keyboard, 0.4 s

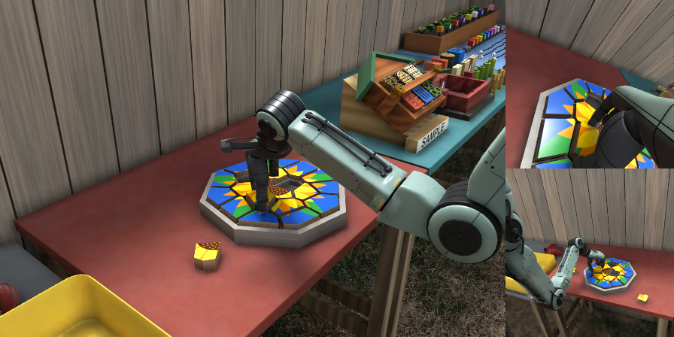R 12 539 898, 0 100 0, -15 0 99, 37, tips 20 16 149, 20 92 150, 8 54 76, -14 52 67. Base. Camera 606, 0 47 88, 100 0 0

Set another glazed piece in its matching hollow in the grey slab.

> z3 thumb -1 -4 0 index 0 5 0 middle 0 -1 3 ring 0 -1 2
